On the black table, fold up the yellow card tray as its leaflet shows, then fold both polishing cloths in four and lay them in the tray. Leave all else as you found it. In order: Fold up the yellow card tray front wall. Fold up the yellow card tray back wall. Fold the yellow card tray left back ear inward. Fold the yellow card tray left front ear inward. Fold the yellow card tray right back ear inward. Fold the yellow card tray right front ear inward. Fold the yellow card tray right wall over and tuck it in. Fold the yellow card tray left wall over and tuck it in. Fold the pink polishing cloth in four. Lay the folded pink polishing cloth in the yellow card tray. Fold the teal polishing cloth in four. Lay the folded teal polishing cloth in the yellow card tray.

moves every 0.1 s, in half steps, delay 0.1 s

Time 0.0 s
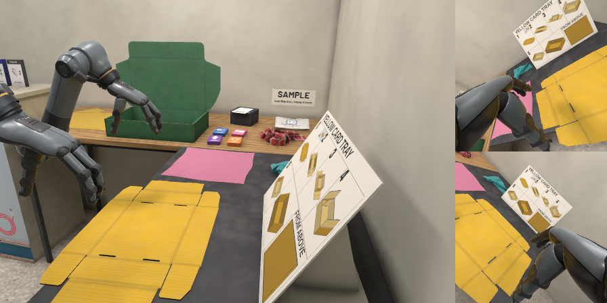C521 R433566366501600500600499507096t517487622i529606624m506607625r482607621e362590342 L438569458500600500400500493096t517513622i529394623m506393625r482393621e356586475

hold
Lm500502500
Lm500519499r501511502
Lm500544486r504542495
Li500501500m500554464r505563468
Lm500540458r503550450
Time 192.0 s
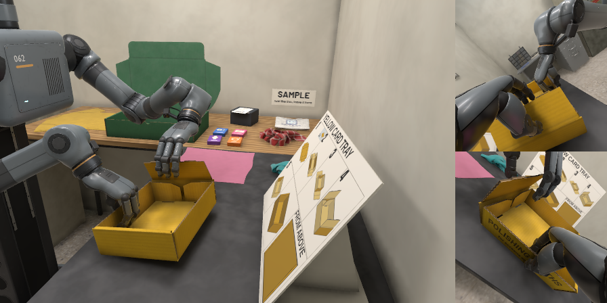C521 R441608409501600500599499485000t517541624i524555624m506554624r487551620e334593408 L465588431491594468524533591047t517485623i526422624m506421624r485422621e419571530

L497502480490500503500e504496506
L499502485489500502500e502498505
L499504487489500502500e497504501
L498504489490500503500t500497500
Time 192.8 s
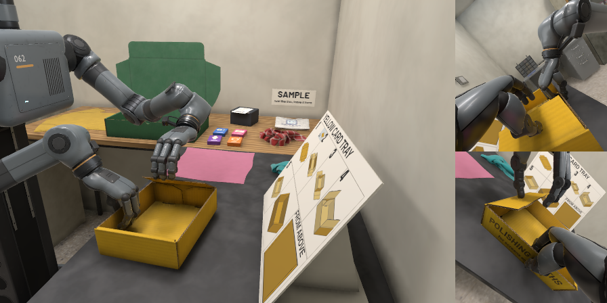C521 R441608409501600499599499485000t517542624i524556624m506554625r487552620e334593408 L464589426489589456523546586047t516485623i526422624m506421624r485422621e418572530

L500508496492500504500
L499508497493500502500e499502508
hold
hold
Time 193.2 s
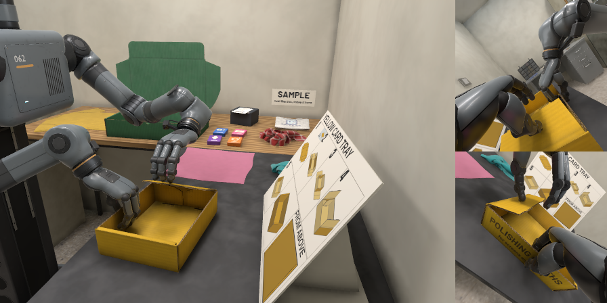C521 R441608409501600499599499485000t517542623i524556624m506554625r487552620e334593408 L464589425488587452522549584045t517484624i526422624m506421624r485422621e418572531

hold
L502508501502504501500t500494500i500505500m500505500r501506500
L506512502507508498500t500489500i499511500m500511500r501511500
L504514501514506497500t500489500i499511500m500512500r501512500
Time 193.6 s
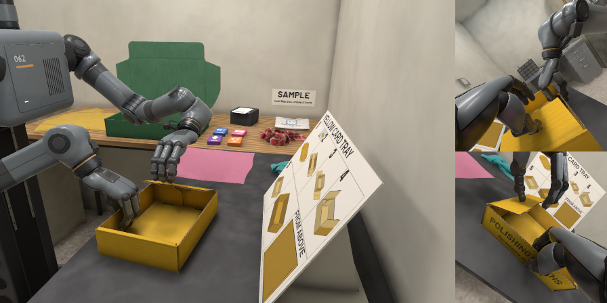C521 R441608409501600499599499485000t517542623i524557624m506555625r487552620e334593408 L464590426487588454525548584035t517479624i526427624m506427624r485427621e419571530

R497516501 L504514501517502496500t499493500r500505500
L502516501521500495500t500494499m500501500r500505500
L502516501526500493500t501485496i499508498m500503499
L502516501527500491500t502477492i499513496m500506498r500503500
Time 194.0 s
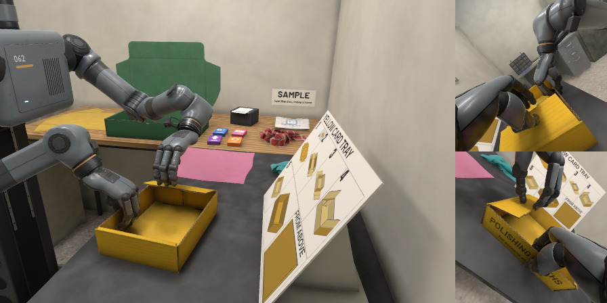C521 R441608409501600499599499485000t517542623i524556624m506554625r487552620e334593408 L465593427490594469528533590016t517468622i525436624m506434624r486435621e422567529

L502514501527500491500t503478492i499513496m500507498
R496516500 L502512501527500491500t502487495m500506498r500504500
L502510501526500493500t501498499i500502499m500503499
L503508499524500494500t500505502i500498501m500501500
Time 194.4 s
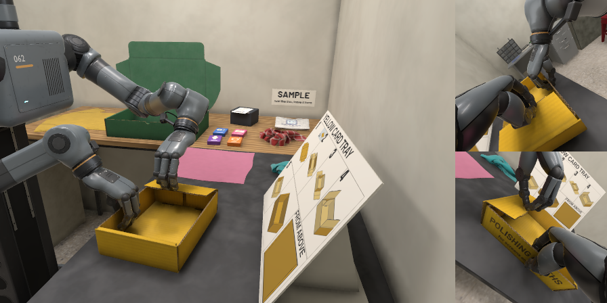C521 R441608409501600500599499485000t517542623i524556624m506555625r487552620e334593408 L465595428496599487529513595000t518454618i524444622m506438623r486439621e426563526

L501508496519500494500t499516505i501493503m500499501r500498500
L501504496512500496500m500499502
L501502498i501493503
Lm500502500
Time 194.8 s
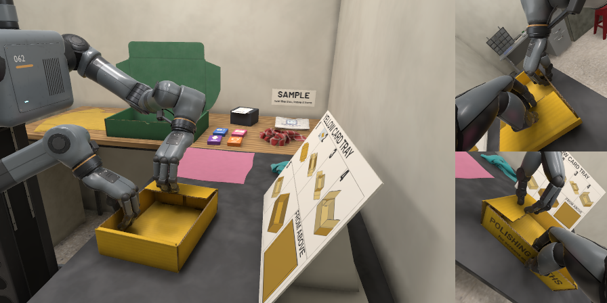C521 R441608409501600500599499485000t517542623i524556624m506554625r487552620e334593408 L465596428499600497530503595015t517468623i525439624m506435626r486437621e427560524

Li500496502
Li500496501m500503499
L501502503m500504499
L504502508
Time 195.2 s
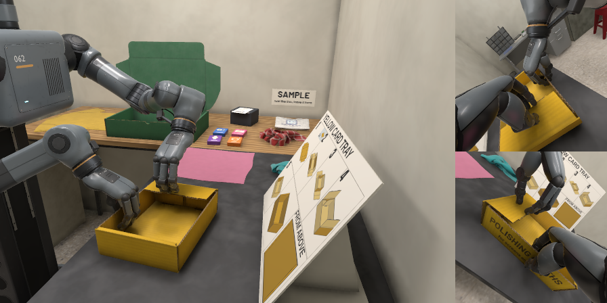C521 R441608409501600500599499485000t517542623i524556624m506554625r487552620e334593408 L465596428499600497530503595017t517469623i525437625m506435626r486437621e427560524

L504502512503498499500m500504498
L505502515505498498500i500498500m500504498
L506502513507500498500m500504498
L506502513507500498500m500500499
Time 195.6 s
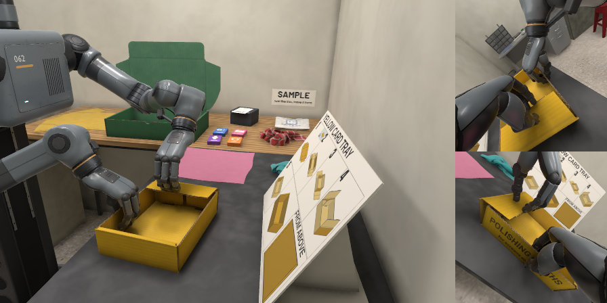C521 R441608409501600500599499485000t517542623i524556624m506555625r487552620e334593408 L466596431500600500529500596016t517470623i525434625m506439624r486437621e427560526

L505502508507500498500i500501500m500498501
Li500502499m500498501
L502502501
Li500502499
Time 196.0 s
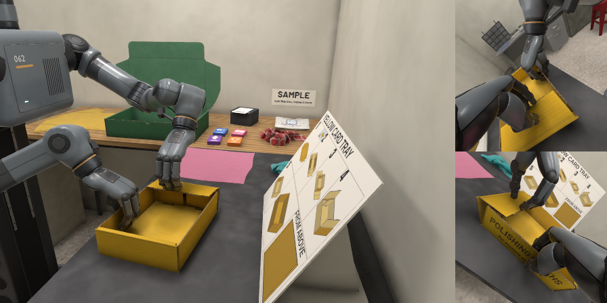C521 R441608409501600500599499485000t517542623i524556624m506555625r487552620e334593408 L466596432501600503529497596017t517470623i525436624m506437625r486437621e428559526

Li500502500
hold
hold
L502502501t500507500i501494500m500493500r499493500
L503502503t500512500i501486500m500487500r499488500
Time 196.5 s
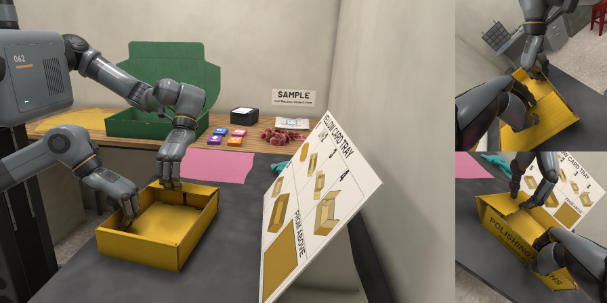C521 R441608409501600500599499485000t517542623i524556624m506555625r487552620e334593408 L466596432501600503529497596016t517470623i525437625m506437625r486437621e428559526

L503502503t500516500i502479499m500487500r498483500
Rt504525489i499483493m500492496r500498499 L503502503t500514500i502479499m500487500r499487500
L502502505i502484499
L502502505i501493500m500494500
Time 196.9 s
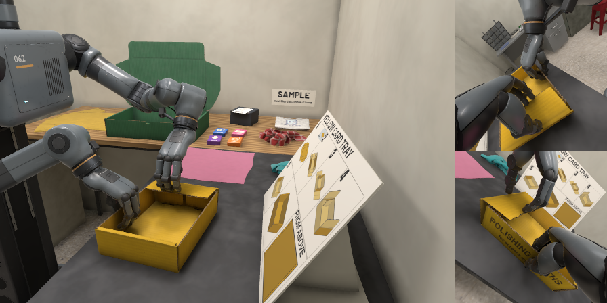C521 R441608409501600500599499485000t517542624i524556624m506554624r487552620e334593408 L467596433501600503529497596053t517487623i527414624m506421624r484419621e428559527

L502502505i500504501m500495500r500499500
L502502505i499507501
L504504508497500501500
L505504508493500502500i500504500
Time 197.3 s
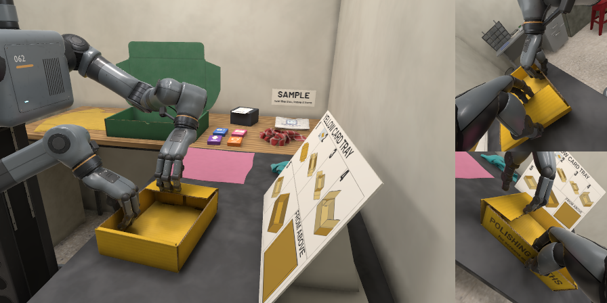C521 R441608409501600500599499485000t517542624i524556624m506554624r487552620e334593408 L467596434501600502529498596058t517490623i527414624m506416624r484418621e427560528

L505506510488500504500i500504500
L504506508485500505500
L504510508478500507500i500504501m500500501
L504512506471500508500
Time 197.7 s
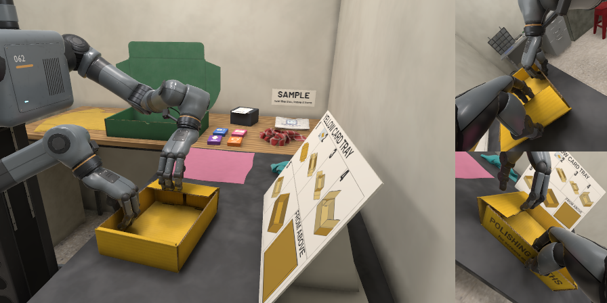C521 R441608409501600500599499485000t517542624i524556624m506554624r487552620e334593408 L467597436498600492529508595056t517490623i527418625m506416624r484418621e425564532

L504516506469500510500i500502500m500501500
L503516503469500510500m500501500
L502516501470500510500m500501500
L501518496473500509500t500497501i500500499m500503500
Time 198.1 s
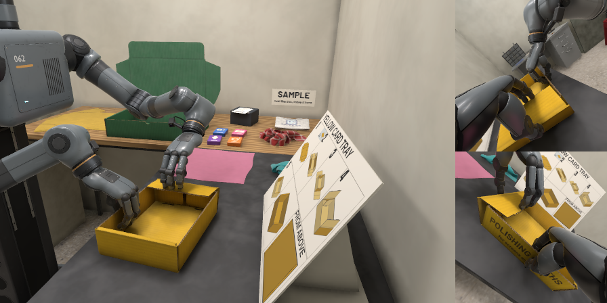C521 R441608409501600500599499485000t517542624i524556624m506554624r487552620e334593408 L468599436491595470528531591058t516491623i527419625m506415625r484418621e420570535

L500514494481500506500i500499500
L499512491490500505500m500503499
L498510489500500500500t501497500i500498500m500503499
L497508486507500498500i500502500m500502499r500504500
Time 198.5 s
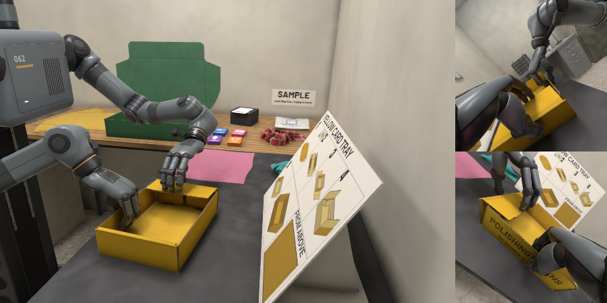C521 R441608409501600500599499485000t517542624i524556624m506554624r487552620e334593408 L467601435487590459526543586058t516491624i527418625m506415625r484418621e418572534

L497506486514500497500t501492500i500505500m500503500r500505500
L497506490517500496500t501487499i499508500m500504500
L498504493512500496500t501489499i500506500m500503500
Li500506500m500504500r500503500
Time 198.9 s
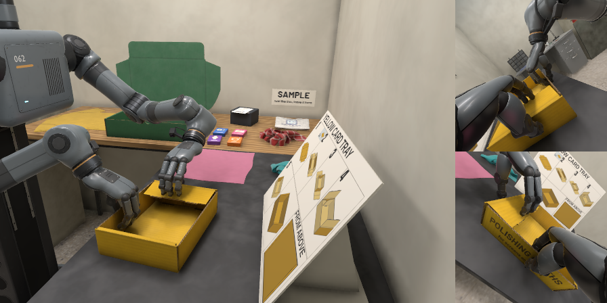C521 R441608409501600500599499485000t517542624i524556624m506554624r487552620e334593408 L467602433490594468527534590048t517485624i526423625m506419624r485422621e420570533

L501502498t500495500r500505500
Lt500497500i500503500
Lt500498500i500501500
L501504498504500500500t500494499i500502499
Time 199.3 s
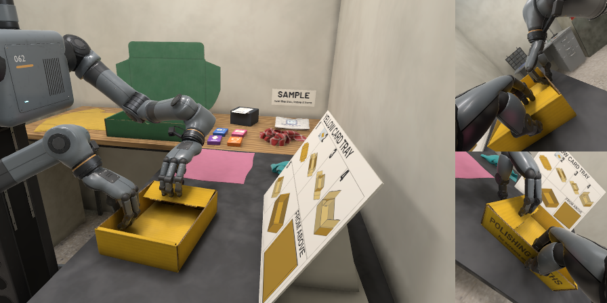C521 R441608409501600500599499485000t517542624i524556624m506554624r487552620e334593408 L467603433491594469527533590045t517485624i526425625m506422624r485427621e420570533

L503510499510500497500
L502514501514500497500t501493499i500504499m500503499r500503500
L502514501515500495500i500504500m500503500
L503516499517500496500i500504500r500502499
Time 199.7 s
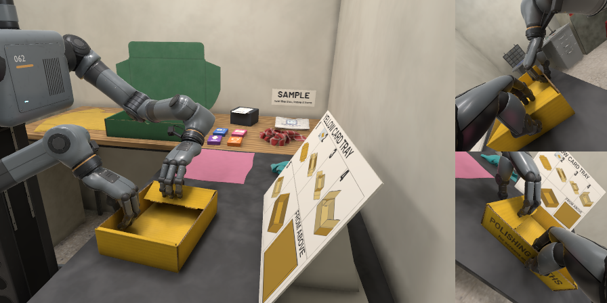C521 R441608409501600500599499485000t517542624i524556624m506554624r487552620e334593408 L467604433492597475528526592041t517482623i526426624m506423624r485427622e421569532

L503518499517500496500i500504500m500502500r500503499
Rt503524489i499482492r500499499 L503518499517500496500t500495500i500504500m500502500
L504516500517500496500r500501500
L504516500517500496500
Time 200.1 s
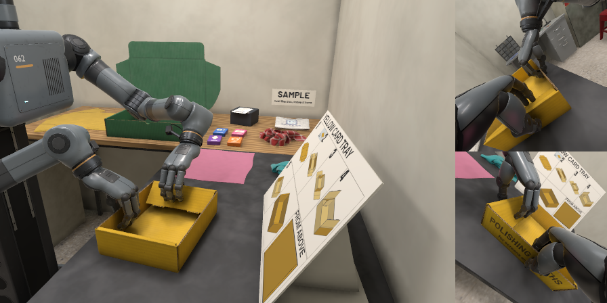C521 R441608409501600500599499485000t517542623i524556624m506555624r487553620e334593408 L467606434496599486529514595036t517479623i526429624m506426624r485430621e423566530

L503514499515500495500
L503514499515500495500i500502500r500501500
L503514499515500495500
L503514497514500497500t499496500i500504500m500502500
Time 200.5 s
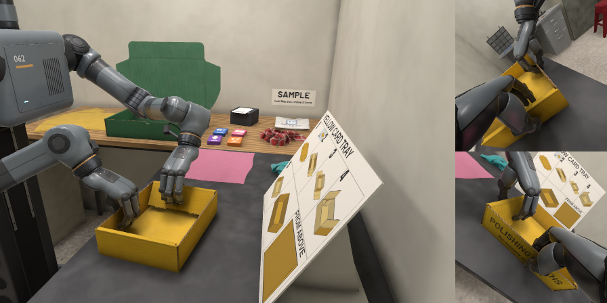C521 R441608409501600500599499484000t517542623i524556624m506554624r487553620e334593408 L467608434499600497529503596034t517478623i526429624m506426624r485431621e424564527

L503512499514500497500
L501512498512500496500t500495499i500504499m500503500
L501510496510500497500t500497499
L501508496507500498500t500499500i500501500m500501500
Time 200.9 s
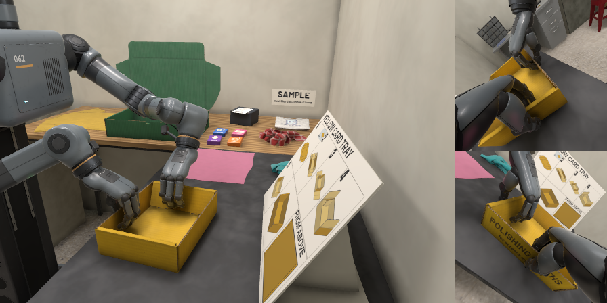C521 R441608409501600500599499484000t517542623i524556624m506554624r487553620e334593408 L467610434502600506529494595031t516477623i525432624m506429624r485431621e425562524

L503508499t500499500i500500501m500499500
Rr499500500 Lt500499500
Lt500499500i501500500r500499500
hold
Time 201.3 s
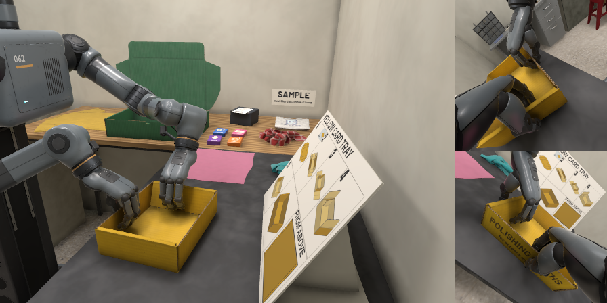C521 R441608409501600500599499484000t517542623i524556624m506554624r487553620e334593408 L467610433502600508529492595033t516479623i526430625m506428624r485430621e426562524

Lt501492499i500504499m500502500r500501500
Lt502484497i499508498m500504499
L503502503497500501500t502483496i499509498
L503502503495500502500t502483496i499510498m500504499r500502500
L501502503493500502500t501484496i499510498m500504499
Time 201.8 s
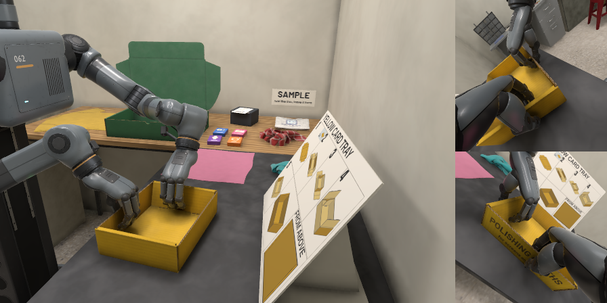C521 R441608409501600500599499484000t517542624i524556624m506554624r487553620e334593408 L468611434502600507529493595023t517473623i525434624m506432623r486432621e425563525

L500500500491500501500t501484496i499510498
R496516499 L501500503490500503500t502483495i499511497m500504499r500502500
L502500505490500505500t502482495i499512496
L504502506490500505500t502481494i499513496m500504499r500502500
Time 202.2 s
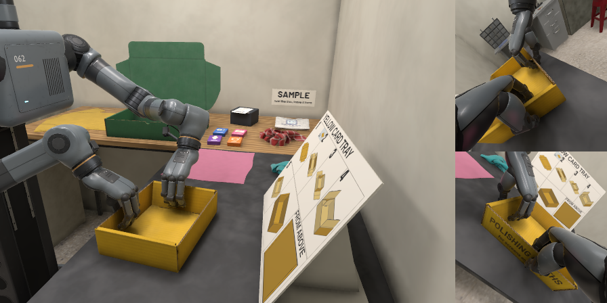C521 R441608409501600500599499485000t517542623i524556624m506554624r487553620e334593408 L468610435500600500529500596020t516471622i525435624m506434623r486434621e424565527

L504502506489500502500t502481495i499514496m500505499r500503499
L504500506489500502500t503481495i499515496m500506499
L505500508490500503500t503480494i499516495m500507498r500503499
L505502510490500505500t503479493i499519494m500509497
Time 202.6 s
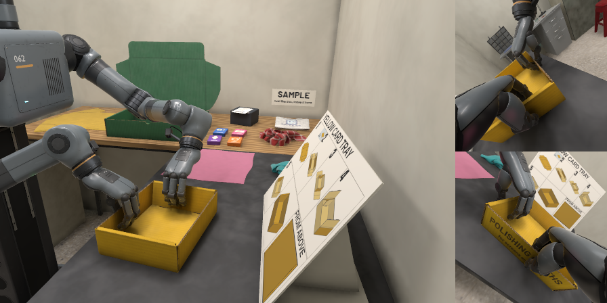C521 R441608409501600500599499485000t517542623i524556624m506554624r487553620e334593408 L468610436498600492529509595018t516468622i525434625m506433624r486434621e423567530

L507502511490500503500
L507502511490500503500
L507502511492500504500
L508502512495500502500i498521493m500511497r500504499
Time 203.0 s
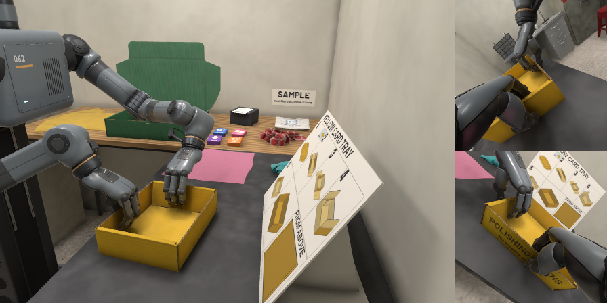C521 R441608409501600500599499485000t517542623i524556624m506555624r487553620e334593408 L468610437495599484529516594017t516467622i525433625m506433624r486434621e422568532

L508502512
L508500512t502483494m500510496r500505499
L508500512
R498516495
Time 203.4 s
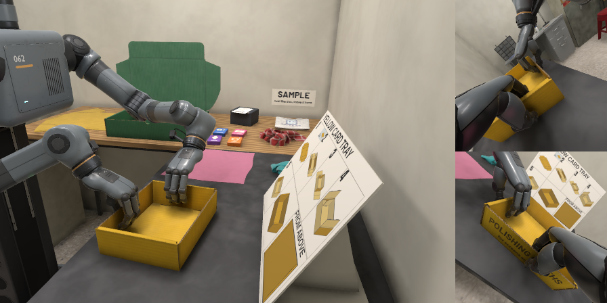C521 R441608409501600500599499485000t517542623i524556624m506555624r487553620e334593408 L468610438495598483530518594012t517464621i525436625m506436624r486436620e422568532

hold
Lt502487495r500504499
hold
hold
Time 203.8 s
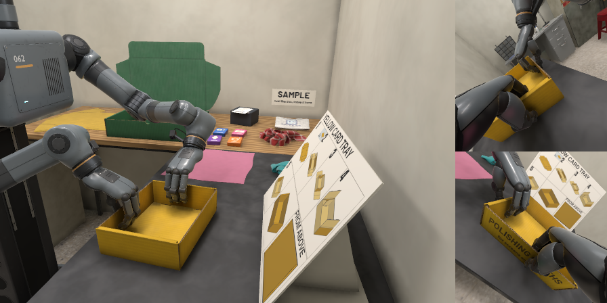C521 R441608409501600500599499485000t517542624i524556624m506555624r487554620e334593408 L468610438495598483530518594010t517463621i525437625m506437624r486437620e421569533

hold
hold
hold
L508500507
L510500508503498499500
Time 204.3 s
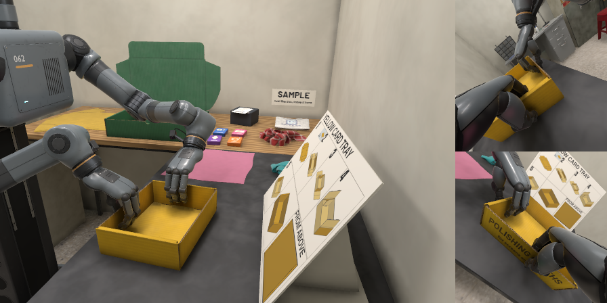C521 R441608409501600500599499485000t517542624i524556624m506555624r487554620e334593408 L468610438495598483530518594009t517463621i525437625m506437623r486437620e421569533

R496516494t502523490i499482492 L510502508
R496516492 L509502510504498500500t501488496
hold
Lt501489496m500508496
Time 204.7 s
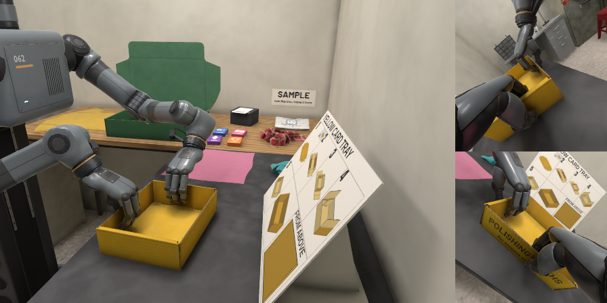C521 R441608409501600500599499485000t517542624i524556624m506555624r487554620e334593408 L468610438495599485529516594009t517463621i525437625m506437623r486437620e422568533

R495516492 L509500510503500499500
Li499517493
L510502508503498499500
hold
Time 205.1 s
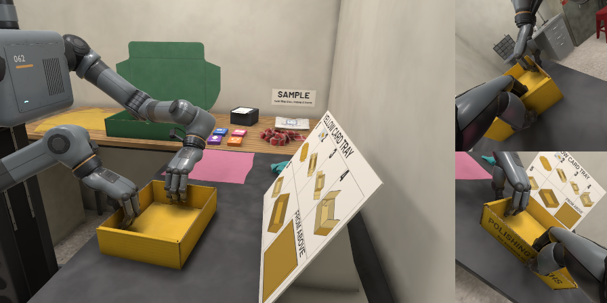C521 R441608409501600500599499485000t517542624i524556624m506555624r487554620e334593408 L468610439495599485530516594008t517462621i525438625m506437623r486438620e422568533

Lt501490497r500503499
Lt501489497i499518494m500509497
hold
L509502505504500500500t500488495m500505499r500501500
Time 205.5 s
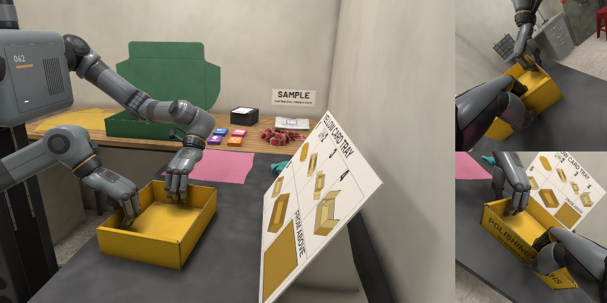C521 R441608409501600500599499485000t517542624i524556624m506555624r487554620e334593408 L468610439495599485529515594004t517460621i525440624m506440623r486439620e422568533

L508504507507500498500t500488496i499518493m500506499r500501500
L508504507510498497500m500506498
L508504507510498497500t501489496r500502500
R495516492 L508506507510500497500
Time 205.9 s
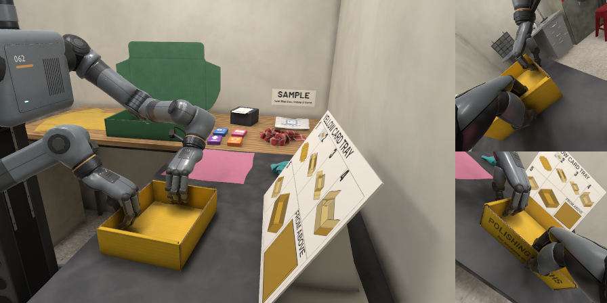C521 R441608409501600500599499485000t517542623i524556624m506555624r487554620e334593408 L469611439496599489529511595004t516460621i525440625m506439624r486438620e422567532

L510508508510500497500r500503499
L510510508510500495500r500503499
L507510509510498495500m500507497
L509512510511498498500
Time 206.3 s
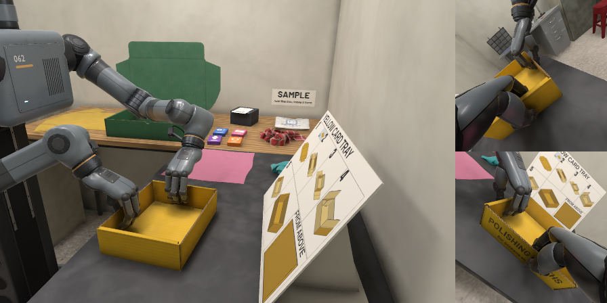C521 R441608409501600500599499485000t517542623i524556624m506555624r487554620e334593408 L469611439499600495530506595004t517460621i525440625m506439623r486439620e423566531

L509512510511498498500
Le505492504
Lt500489496
hold
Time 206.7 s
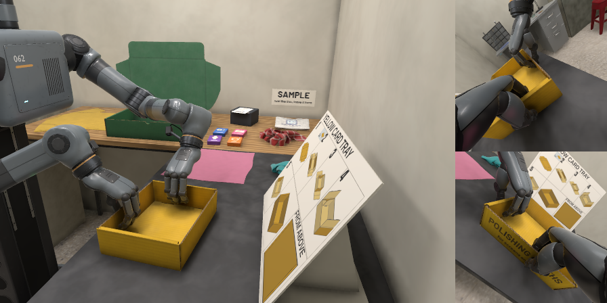C521 R441608409501600500599499485000t517542623i524556624m506555624r487554620e334593408 L469611439500600499529501596004t517460622i525440625m506440623r486440620e424565531

hold
R496516494 L509510505t500494498i500509497m500503499r500501500
Rt501522490i498481491m500491496 L506506500t501500500i500501500m500501500r500501500
R495516496 L504502495t500501500i500499500m500499500r500499500
R497516497 L502498490t500501500i500498500m500498500r500498500
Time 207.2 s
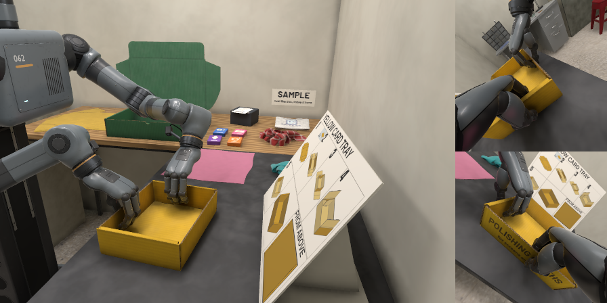C521 R441608409501600500599499485000t517542623i524556624m506555624r487554620e334593408 L469611439500600499529501596006t517462622i525439625m506439623r486439620e424564530

L500496487t499501500i500498500m500497500r500497500
L499494487500502500500t500501500i500497500m500497500r500496500
L498496489t500510500i501491500m500491501r499491500
Lt500514500i501490500m500490501r499490501
